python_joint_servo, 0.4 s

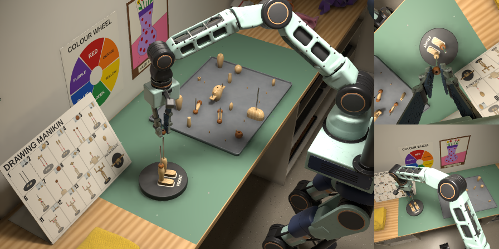R joints -9 47 42 72 -31 72 76, 532 323 234, 1 0 -100, 41 91 0, 18. Torso joints 331. Base. Camera -173 1364 1339, 38 -65 -65, -86 -51 0
arm.servo_j([-0.158, 0.818, 0.737, 1.261, -0.545, 1.256, 1.324])
arm.gripper.move(0.018)
torso.move(0.331)
base.move(0.000, 0.000, 0.000)

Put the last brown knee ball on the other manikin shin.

arm.servo_j([-0.160, 0.827, 0.728, 1.273, -0.549, 1.235, 1.335])
arm.gripper.move(0.000)
